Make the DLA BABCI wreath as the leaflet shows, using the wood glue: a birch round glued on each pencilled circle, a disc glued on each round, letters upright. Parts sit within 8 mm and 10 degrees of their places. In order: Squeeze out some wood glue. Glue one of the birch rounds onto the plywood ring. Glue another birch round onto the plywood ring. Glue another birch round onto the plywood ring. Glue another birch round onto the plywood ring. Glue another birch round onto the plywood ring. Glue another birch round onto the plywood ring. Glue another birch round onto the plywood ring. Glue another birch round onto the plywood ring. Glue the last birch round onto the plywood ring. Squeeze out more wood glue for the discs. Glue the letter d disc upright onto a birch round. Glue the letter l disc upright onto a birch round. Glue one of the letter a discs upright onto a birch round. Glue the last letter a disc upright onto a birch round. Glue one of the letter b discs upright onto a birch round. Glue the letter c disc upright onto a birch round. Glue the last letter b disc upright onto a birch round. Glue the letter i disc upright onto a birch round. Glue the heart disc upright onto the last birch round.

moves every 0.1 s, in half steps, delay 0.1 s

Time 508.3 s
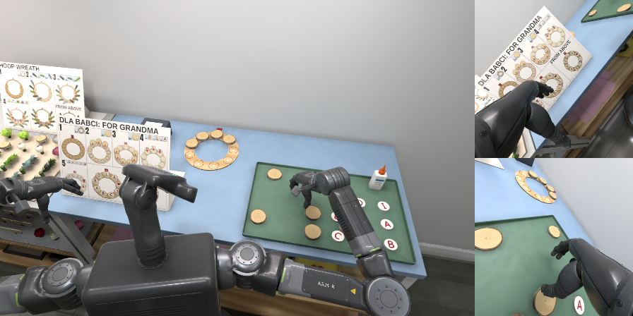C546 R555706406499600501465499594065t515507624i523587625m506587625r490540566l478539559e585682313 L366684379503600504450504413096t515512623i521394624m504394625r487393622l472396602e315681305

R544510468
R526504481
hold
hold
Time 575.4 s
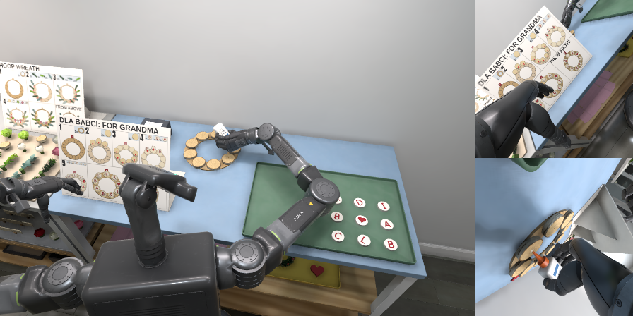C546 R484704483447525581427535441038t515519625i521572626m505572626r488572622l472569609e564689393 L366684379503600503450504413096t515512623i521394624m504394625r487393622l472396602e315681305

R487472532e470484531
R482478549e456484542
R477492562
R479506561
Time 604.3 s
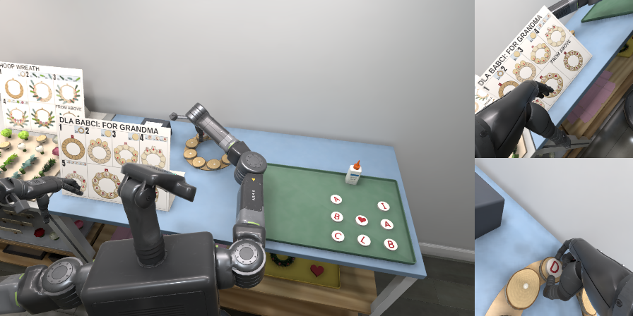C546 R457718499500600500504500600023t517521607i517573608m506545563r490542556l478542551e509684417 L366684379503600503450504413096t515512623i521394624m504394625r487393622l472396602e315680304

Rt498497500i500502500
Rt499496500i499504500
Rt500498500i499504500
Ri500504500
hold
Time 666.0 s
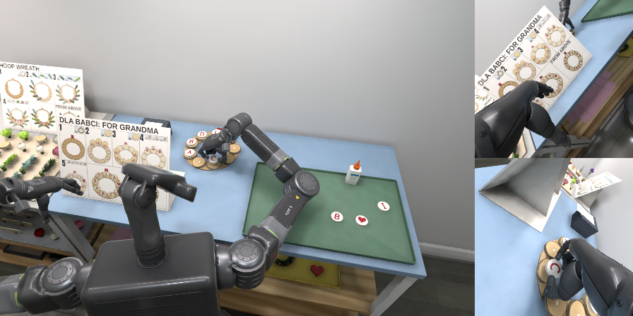C546 R473711455500600500403500525022t516521607i517571608m506545563r490543555l478542551e551691404 L366684379503600503450504413096t515512623i521394624m504394625r487393622l472396602e315680304

R501512497500502500500
R501520497
R501524497500502500500
R502522499500502500500
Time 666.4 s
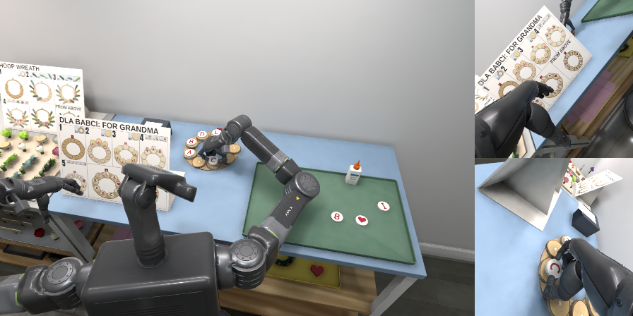C546 R473714455500600500404500526022t516521607i517571608m506545563r490543555l478542551e551692403 L366684379503600503450504413096t515512623i521394624m504394625r487393622l472396602e315680304

R502516499t500505498i501495498
R502508499t500502500i500498500
Rt500499500i500501500
Rt500498500i500501500
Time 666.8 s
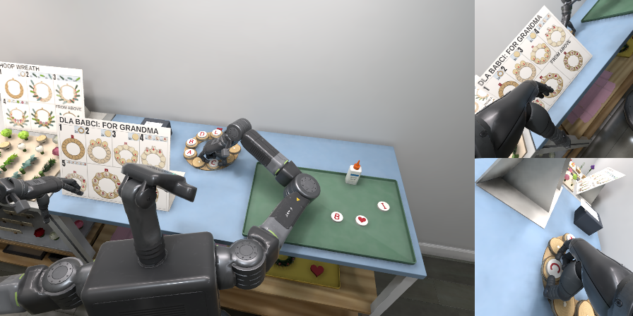C546 R473717455500600500404500527022t516521607i517572608m506545563r490543555l478542551e552694403 L366684379503600503450504413096t515512623i521394624m504394625r487393622l472396602e315680304

Rt500498500i500502500
Rt499497500i499502500
Rt499496501i499504500
Rt500498500m500499503r500498502l500499502
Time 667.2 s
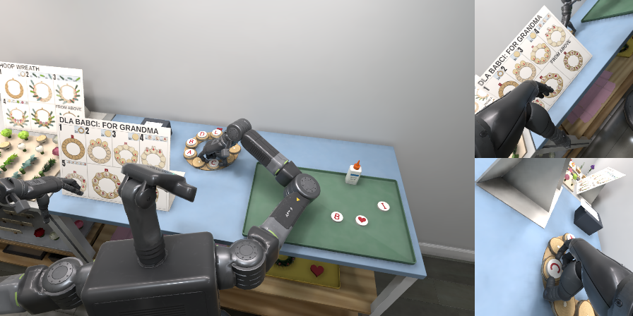C546 R473718455500600500404500527027t516518607i516574608m506545563r490543555l478542551e552694403 L366684379503600503450504413096t515512623i521394624m504394625r487393622l472396602e315680304

Rm500499505r500498504l500498504
Rr500499504
Rm500500505r500499504l501499504
Rm500500504r500499504l501499502
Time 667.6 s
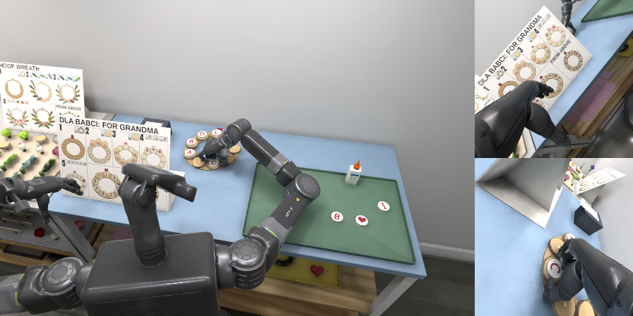C546 R473718455500600500404500527029t516517607i516577608m506544568r490541560l478540555e552694403 L366684379503600503450504413096t515512623i521394624m504394625r487393622l472396602e315680304

Rr500500502l501500502
Rm500500502r500500502l500500502
Rm500500502r500500502
Rm500500502r500500502l500500502
R503488498m500500502r500500502
R505474497
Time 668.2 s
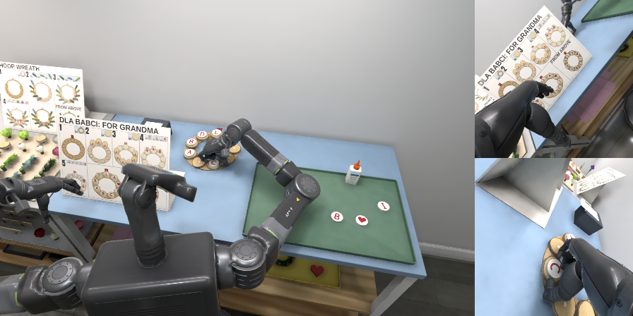C546 R473718455500600500404500527029t516517607i516577608m506544573r490541564l478539559e552694403 L366684379503600503450504413096t515512623i521394624m504394625r487393622l472396602e315680304

R522460486500510500500t500499500i500501499
R550454471500524500500r500500501
R586462453500542500500
R616478436500556500500
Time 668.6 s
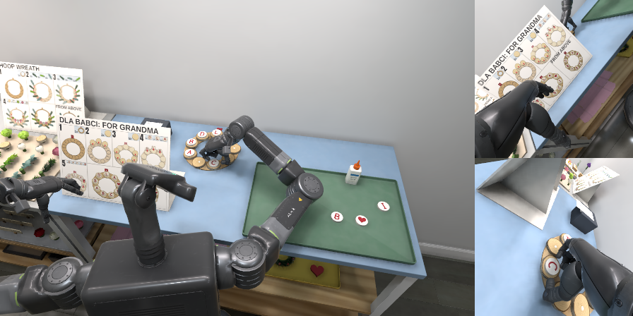C546 R477712453500600500406500533030t516516607i516578607m506544574r490541565l478539559e555692401 L366685379503600503450504413096t515512623i521394624m504394625r487393622l472396602e315680304

R632494424500564500500
R639498421500566500500
R639498421500566500500
R636498423498566501500
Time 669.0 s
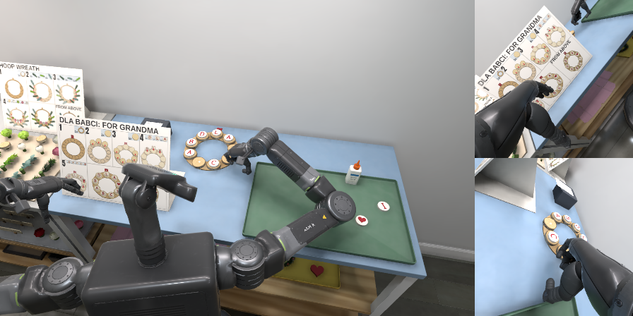C546 R505709438500600501430499572030t516516607i516578607m506544574r490541566l478539559e580688371 L366684379503600503450504413096t515512623i521394624m504394625r487393622l472396602e315680304

R637498421498568501500
R637498421497568499500e535462331
R638498422499568498500e514464335
R638498422499568498500e499472337
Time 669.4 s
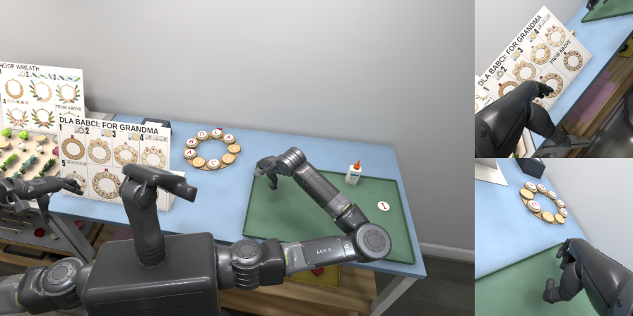C546 R528709425500600500464500593030t516516607i516578607m506544574r490541566l478539559e587682346 L366684379503600503450504413096t515512623i521394624m504394625r487393622l472396602e315680305

R638498422499564498500e484474347
R637502421500560500500e469478361
R634504424500550500500e463486374
R629510428499538498500e460494393
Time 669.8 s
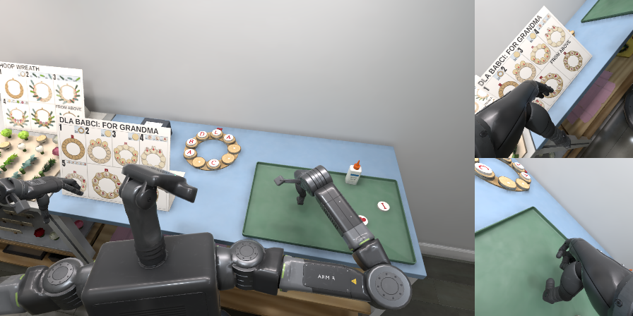C546 R555709411500600501507499600030t516516607i516578607m506544574r490541566l478539559e585677316 L366684379503600503450504413096t515512623i521394624m504394625r487393622l472396602e315681305

R616512436499522498500
R596514446499510498500
R570512461
R549510473
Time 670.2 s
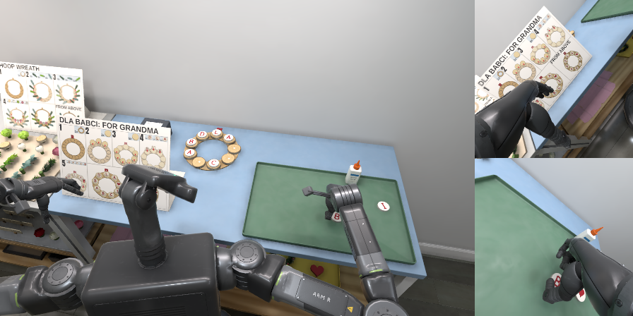C546 R578712398500600501525499597030t516516607i516578607m506544574r490541566l478539559e578676298 L366684379503600504450504413096t515512623i521394624m504394625r487393622l472396602e315681305

R528506485
hold
R502498499
hold
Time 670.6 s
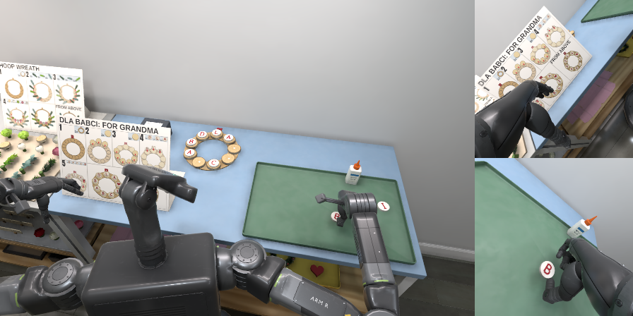C546 R585713394500600500525500597030t516516607i516578607m506544574r490541566l478539559e576677294 L366684379503600504450504413096t515512623i521394624m504394625r487393622l472396602e315681305

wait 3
R498500504
hold
R498500504
hold
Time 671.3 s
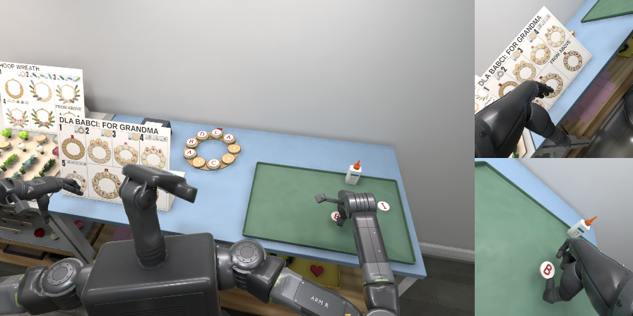C546 R585713395500600500525500597030t516516607i516578607m506544574r490541566l478539559e576677294 L366684379503600504450504413096t515512623i521394624m504394625r487393622l472396602e315681305

hold
hold
R498500501500478500500
R498504501500456500500e507526507
R500506500500442500500
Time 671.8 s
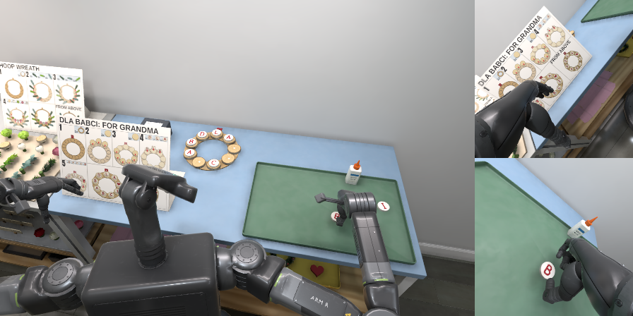C546 R584713395500600500517500599030t516516607i516578607m506544574r490541566l478539559e577679294 L366684379503600504450504413096t515512623i521394624m504394625r487393622l472396602e315680305

R500506500500440500500
R500506500500440500500
R498506501500440500500
R498506501500440500500e518522536
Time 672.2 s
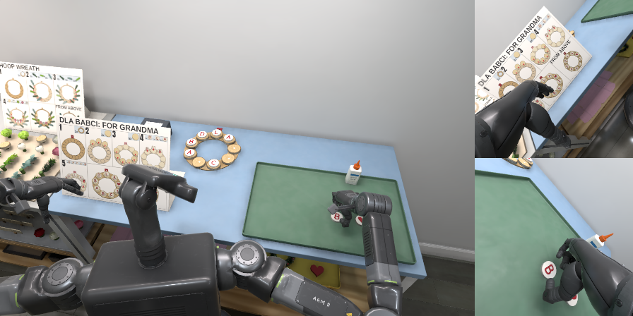C546 R584715395500600500482500598030t516516607i516578607m506544574r490541566l478539559e579682297 L366684379503600504450504413096t515512623i521394624m504394625r487393622l472396602e315680305

R498504501500440500500
R501504502500440500500
R501506502500442500500
R498514501497462499500
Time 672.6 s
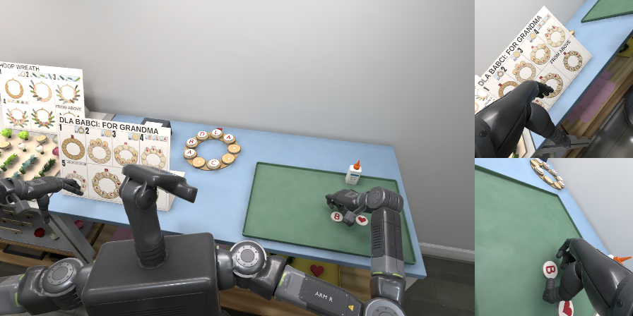C546 R584716395500600501445499583030t516516607i516578607m506544574r490541566l478539559e582686304 L366684379503600504450504413096t515512623i521394624m504394625r487393622l472396602e315680305

R498522501
R499522498
R500516500500500500500t500502499i500498500
Rt500505499i500495500
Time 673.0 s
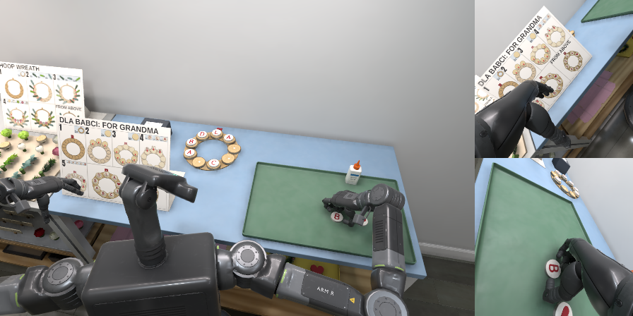C546 R584720395500600500431500573030t516516607i516578607m506544574r490541566l478539559e583686308 L366684379503600504450504413096t515512623i521394624m504394625r487393622l472396602e315680305

R498502501
Rt501505500i501495500
Ri501495500
Rt500499500i500499500
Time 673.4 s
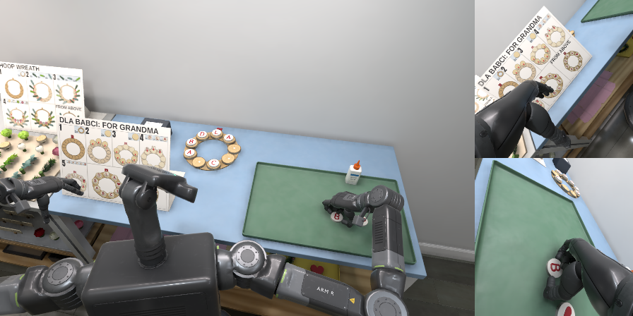C546 R584721395500600500431500573023t516520606i517573607m506544574r490541566l478539559e583686308 L366684379503600504450504413096t515512623i521394624m504394625r487393622l472396602e315680305

Rt499501499i500498499m500500499r500500499
Rt499504499i500496499m500500497r500500497l501500497
Rt500505499i501495498
Rt501505499i501493498m500500497r500500497
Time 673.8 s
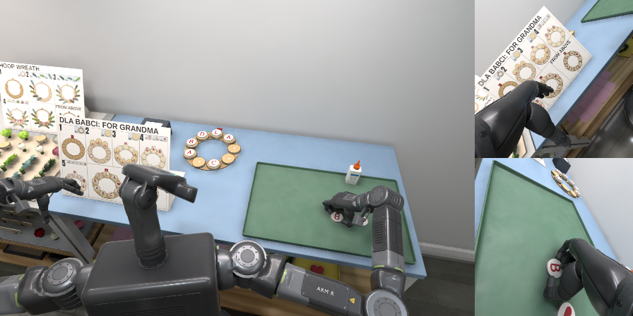C546 R584721395500600500431500573022t516521606i517572607m506544573r490541565l478539558e583686308 L366684379503600504450504413096t515512623i521394624m504394625r487393622l472396602e315680305

Rt501507499m500500497r500500497l501501498
Ri501494499m500500497l501501498
Rm500500497r500500497l500500498
Rm500500497l500500498
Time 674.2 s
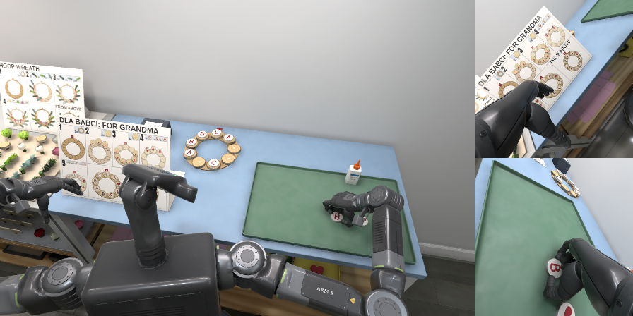C546 R584721395500600500431500573022t516521607i517571607m506544569r490541561l479540555e583686308 L366684379503600504450504413096t515512623i521394624m504394625r487393622l472396602e315680305

R500492500m500500497r500501497l500500498
R500478500
R492458505m500500497r500501498l500501498
R475440513500498500500e506498517
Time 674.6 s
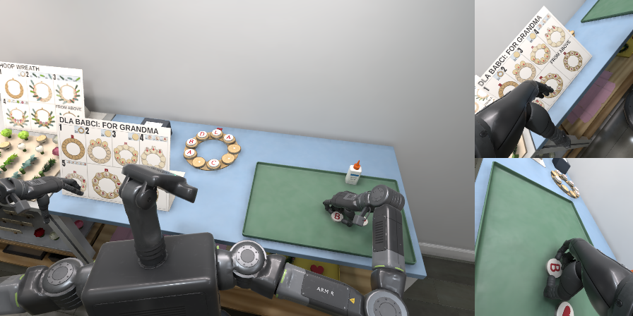C546 R584718395500600500431500573022t516521607i517571607m506544565r490541558l479540553e584686308 L366684379503600504450504413096t515512623i521394624m504394625r487393622l472396602e315680305

R444444528500496500500m500501498r499501498e509498530
R410466545500494500500e512498537
R382488560500492500500e515494550
R372496567500490500500e516492563
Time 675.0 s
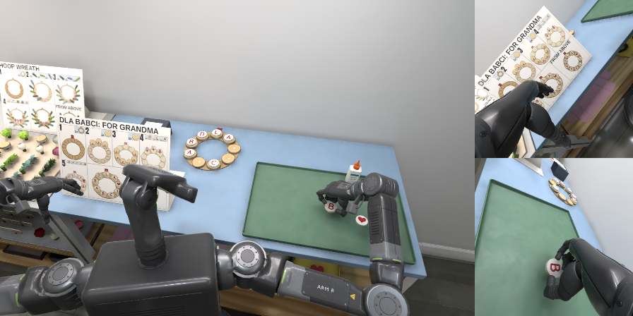C546 R575710400500600500430500571022t516521607i517571607m506545563r490542556l478541551e585685313 L366684379502600503450504413096t515512623i521394624m504394625r487393622l472396602e315681305

R367500567500490500500e516492578
R367500567500490500500
R366496568501490502500
R367498567501492502500
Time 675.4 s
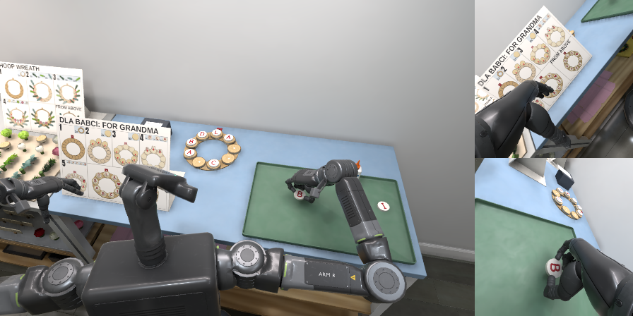C546 R550710412501600499425501566022t516521607i517571607m506545563r490542556l478541551e588684328 L366684379502600503450504413096t515512623i521394624m504394625r487393622l472396602e315681305

R367498567501492502500
R367498567503490501500
R367498567503490501500
R367498567503490501500e457498638
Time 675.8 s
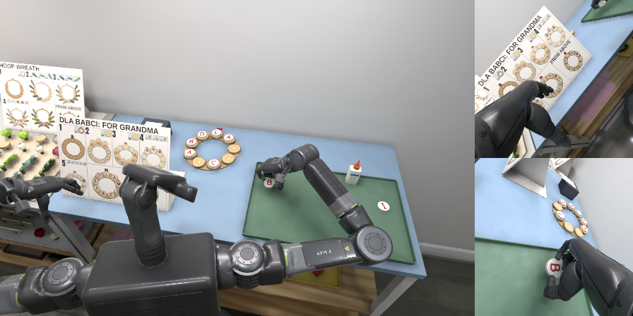C546 R524710425500600499421501562022t516521607i517571608m506545563r490542556l478541551e586683352 L366684379502600503450504413096t515512623i521394624m504394625r487393622l472396602e315681305

R369498566500492500500e445496637
R371498565500492500500e433492630
R369500566501492502500e423494622
R367498567503492501500
